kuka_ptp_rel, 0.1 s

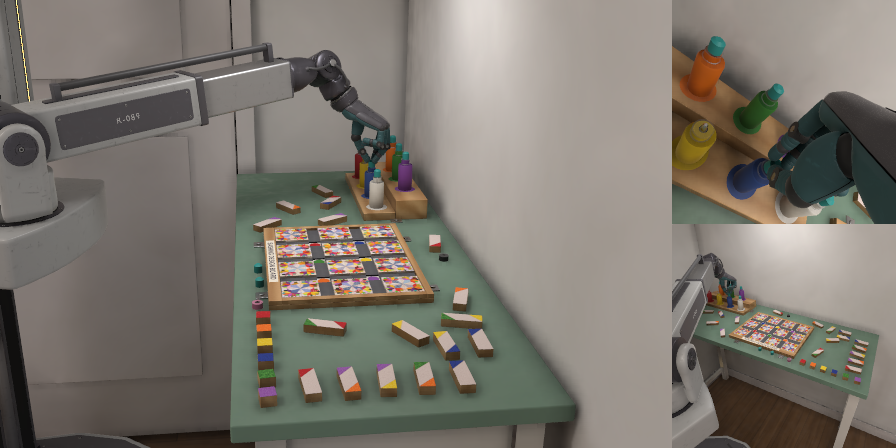R joints -47 95 186 -22 -65 39, 610 519 111, 0 0 -100, 98 21 0, 2, tips 15 39 121, 24 56 121, 6 56 122, -8 31 78, -18 33 70. Torso joints 550. Base. Camera 814 -1173 557, -16 93 -34, 99 17 0

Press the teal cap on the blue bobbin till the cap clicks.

PTP_REL {A1 -0.01, A2 0.89, A3 0.6, A4 0.13, A5 -0.80, A6 -0.34}
GRIP(0.0)
SET_little({little_x 0.1, little_y 0.0, little_z -1.0})
